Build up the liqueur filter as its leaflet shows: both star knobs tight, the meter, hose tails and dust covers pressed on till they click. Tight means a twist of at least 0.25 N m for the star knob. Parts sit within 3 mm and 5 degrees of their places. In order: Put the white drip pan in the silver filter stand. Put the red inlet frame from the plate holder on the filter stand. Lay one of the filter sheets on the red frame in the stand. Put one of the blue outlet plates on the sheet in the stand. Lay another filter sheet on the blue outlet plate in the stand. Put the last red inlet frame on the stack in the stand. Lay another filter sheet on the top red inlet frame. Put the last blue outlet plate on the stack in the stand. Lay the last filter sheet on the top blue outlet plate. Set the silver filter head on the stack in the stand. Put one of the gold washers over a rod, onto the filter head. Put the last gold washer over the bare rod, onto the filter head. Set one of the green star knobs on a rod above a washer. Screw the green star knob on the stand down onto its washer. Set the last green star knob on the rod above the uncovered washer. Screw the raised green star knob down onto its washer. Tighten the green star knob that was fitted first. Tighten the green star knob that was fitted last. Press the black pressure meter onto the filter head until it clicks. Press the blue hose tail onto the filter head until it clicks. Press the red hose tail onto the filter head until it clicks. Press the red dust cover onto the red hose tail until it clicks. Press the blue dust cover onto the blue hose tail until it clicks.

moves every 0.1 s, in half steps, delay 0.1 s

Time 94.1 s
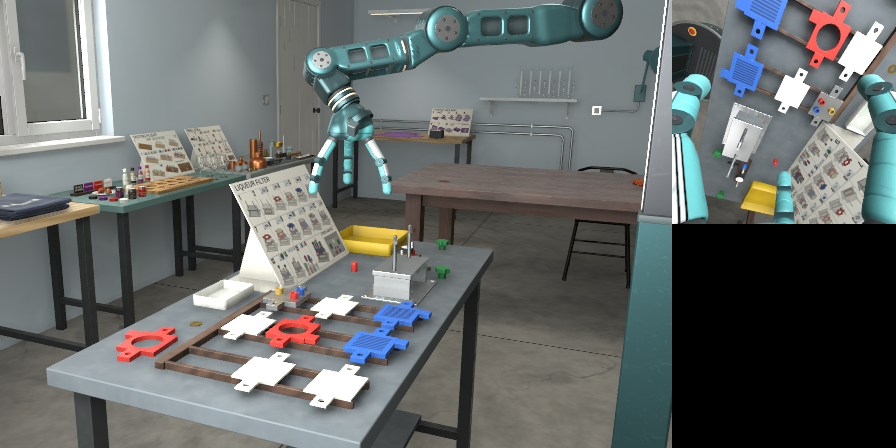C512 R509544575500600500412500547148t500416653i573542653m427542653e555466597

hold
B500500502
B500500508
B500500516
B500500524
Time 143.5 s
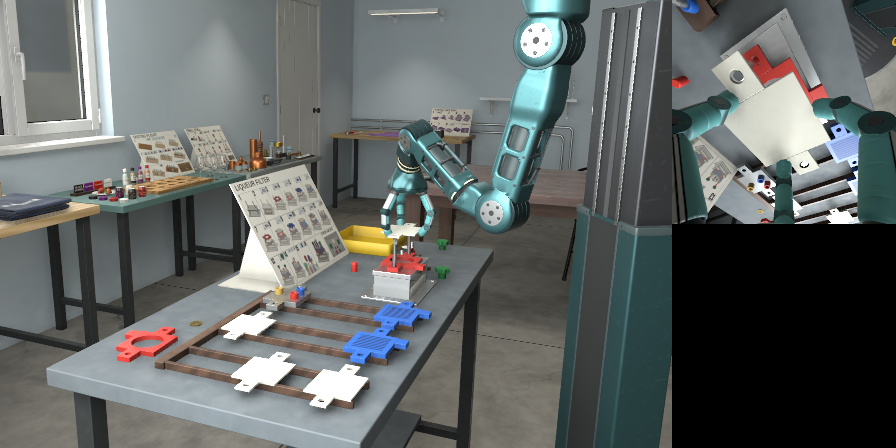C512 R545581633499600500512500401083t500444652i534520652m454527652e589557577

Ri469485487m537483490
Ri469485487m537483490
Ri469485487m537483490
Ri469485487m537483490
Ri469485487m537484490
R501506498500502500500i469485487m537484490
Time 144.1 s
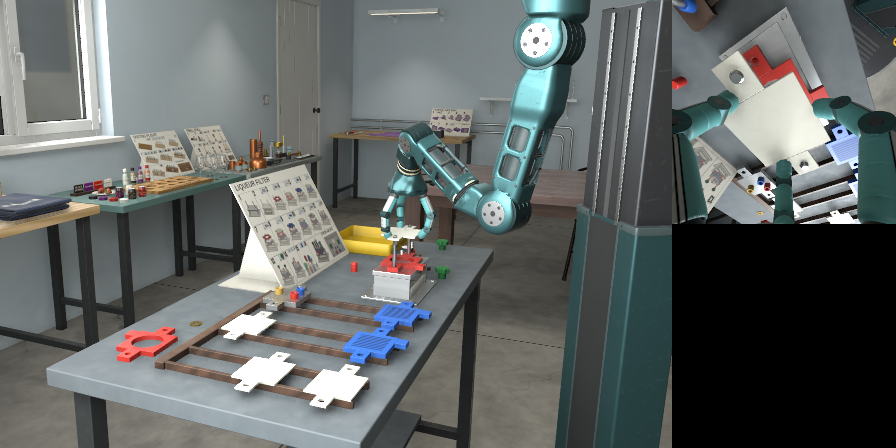C512 R545582633499600500512500401083t500444652i534520652m454527652e589557577

R501510498i469485487m537484490
R501512498i468485487m537484490
R500512500i468485487m537484490
R500512500i468485487m537484490
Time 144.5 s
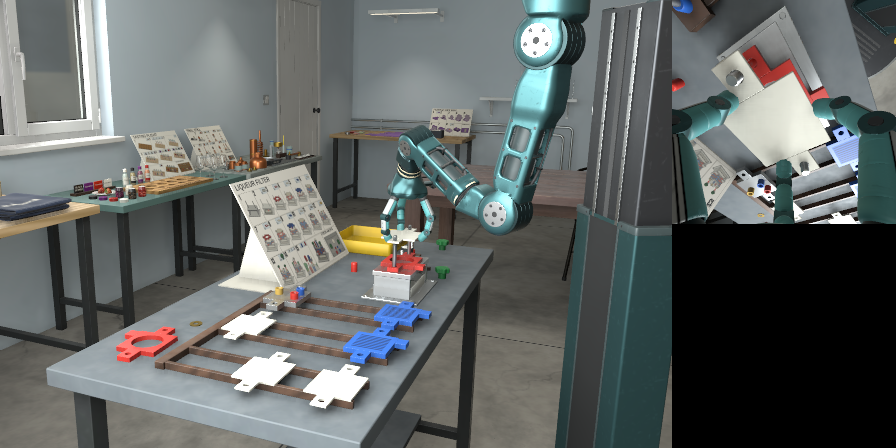C512 R545584633499600500511500401083t500444652i534520652m454527652e590557576

R500510500i468485487m537484490
R500506500i468485487m537484489
Ri468485487m538484490
Ri468485487m538484490
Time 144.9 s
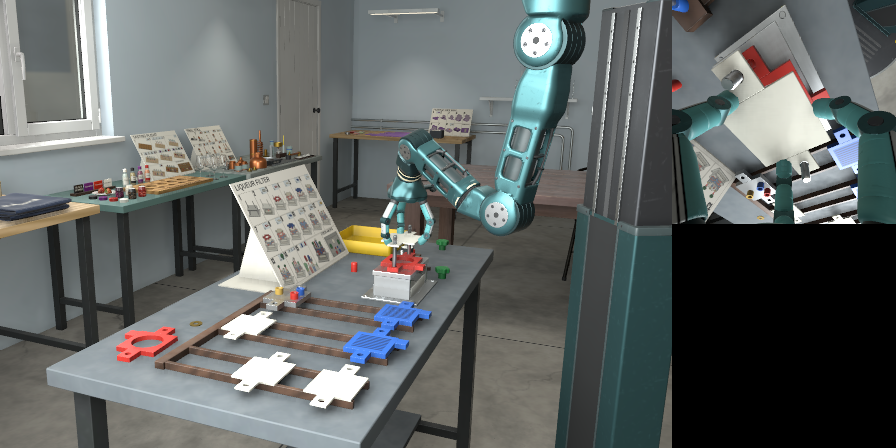C512 R545586633499600500511500401083t500444652i534520652m454527652e590557575

Ri468485487m538484490
R500504500i468485487m538484490
R500520500i468485487m538484490
R500536500i468485487m538484489
R500546500t500527496i468485487m538485489
R501546498i468485487m538485489
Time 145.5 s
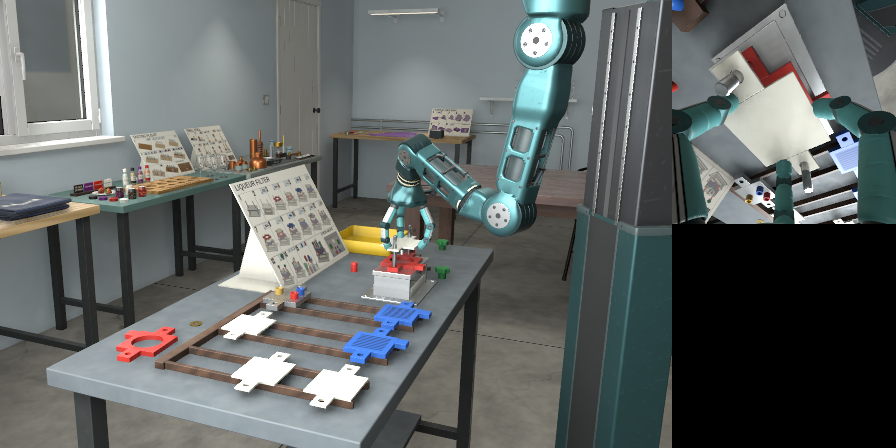C512 R545591633499600500511500401083t500444652i534520652m454527652e592558574

R501538498i468485487m538485490
R500528500i468485487m538485490
R500516500i468485487m538485490
Ri468485487m538485490
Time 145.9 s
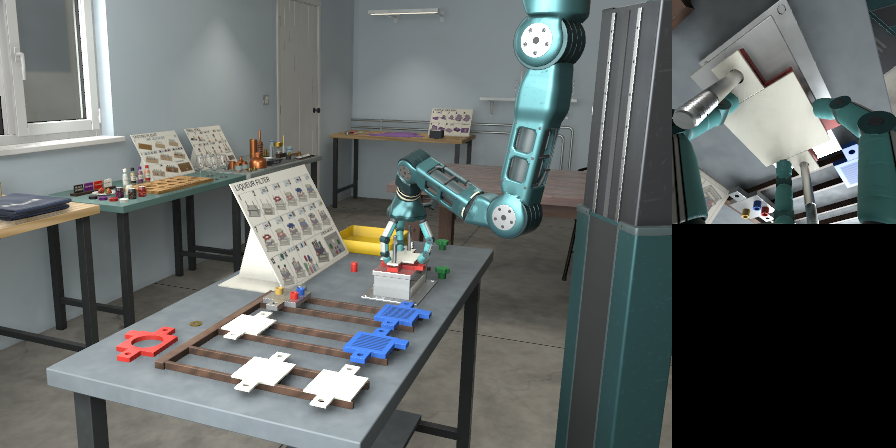C512 R545598633500600500511500401083t500444652i534520652m454527652e594558572

Ri468485487m538485489
Ri468485487m538485489
Rt500521498i475489492m528487494
Rt500507500i491496498m510496499
Rt500499500i501500500m499500500
Rt500499500
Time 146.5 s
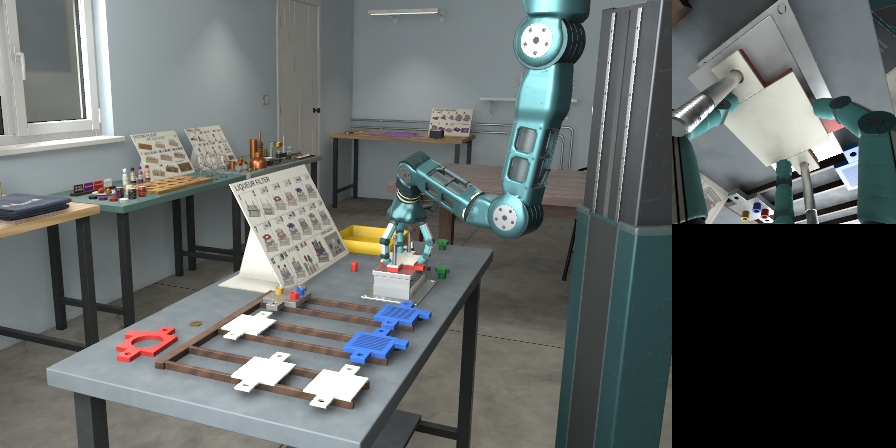C512 R545598633499600500511500401083t500444652i535520652m454527652e594558572

Rt500498500i501501500m499501500
Rt500498500i501501500m499501500
Rt500495500i506503500m495503500
Rt500489500i517510500m490506500
Rt500484500i523513500m485508500
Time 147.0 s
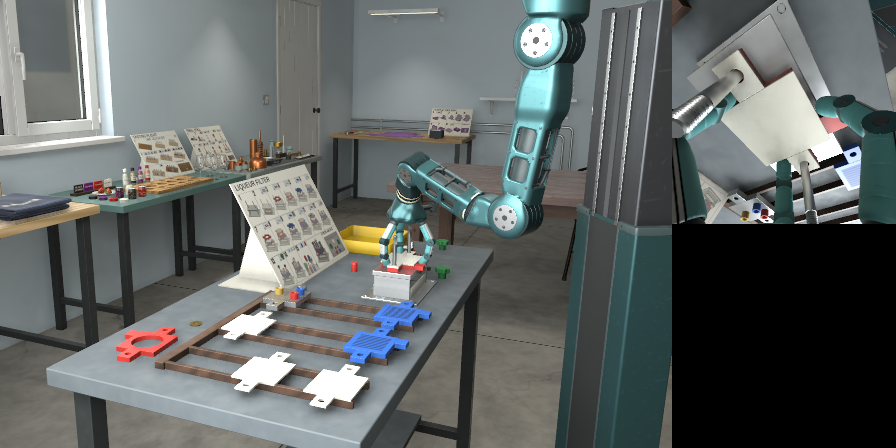C512 R545599633499600500511500401094t500439652i539523652m449529652e594558572

Rt500488500i520512500
Rt500495500m495503500
Rt500501500
Rt500503500
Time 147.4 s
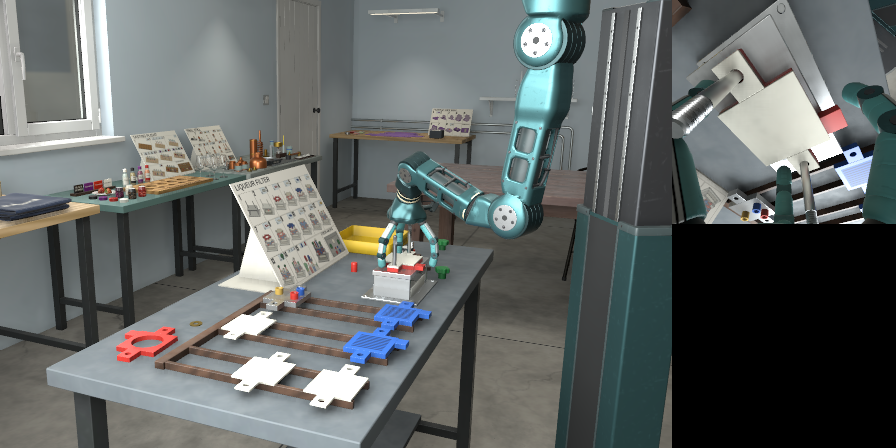C512 R545598633499600500511500401128t500427653i562536653m437536652e594558572

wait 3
R500496500
R500474500
R493452495
R467450469
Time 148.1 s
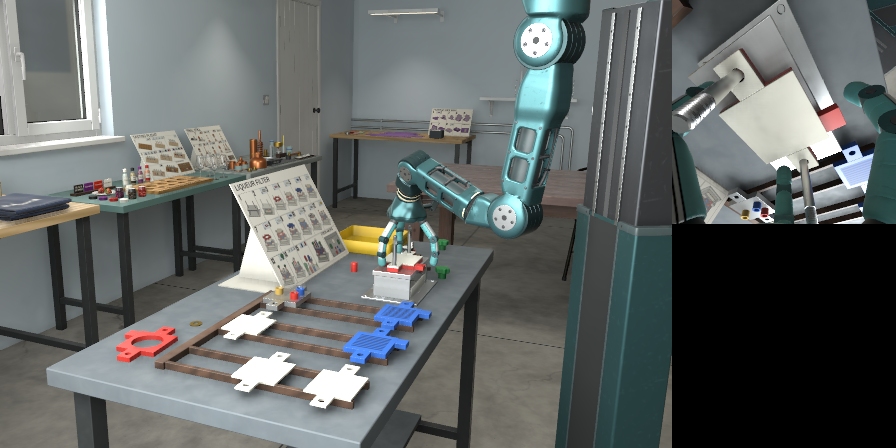C512 R545595633499600500511500401127t500428652i562536653m437536652e593558573

R440462441
R430478417
R438494403498498499500
R464512392
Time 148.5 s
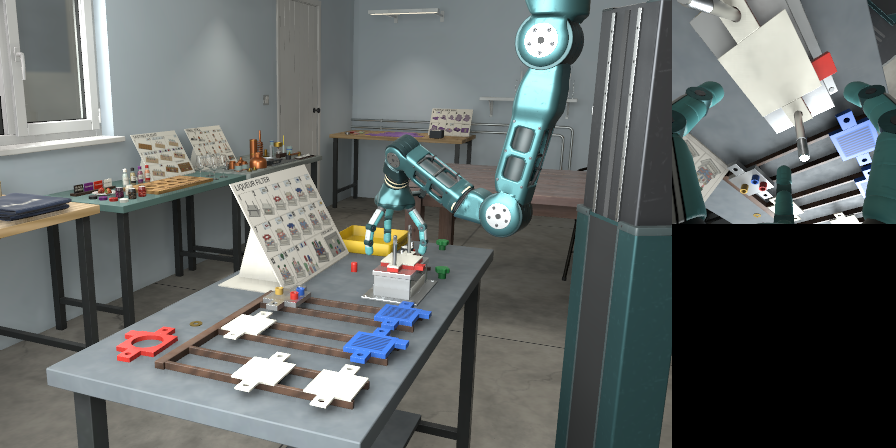C512 R535588622499600500511501401127t500428652i562536653m437536652e589557573

R494530387498498499500
R517542388
R526548394
R528546404
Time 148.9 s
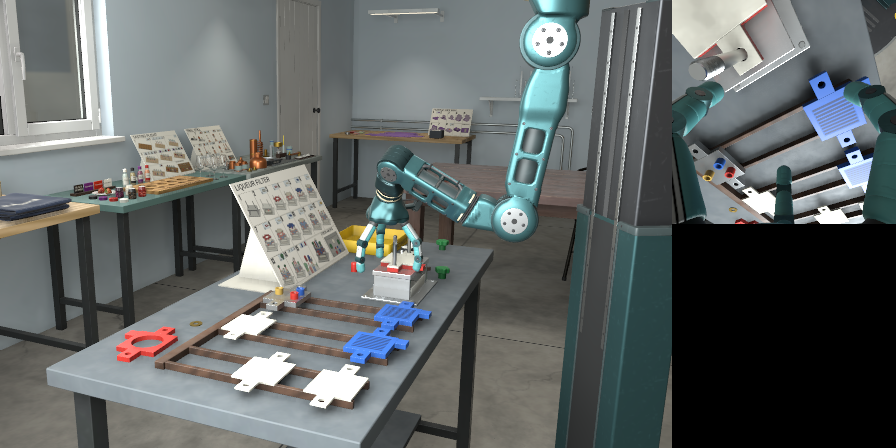C512 R531593599500600501512501401127t500428652i562536653m437536652e594558567

R525540417
R519532438
R512522460498498499500
R506510479
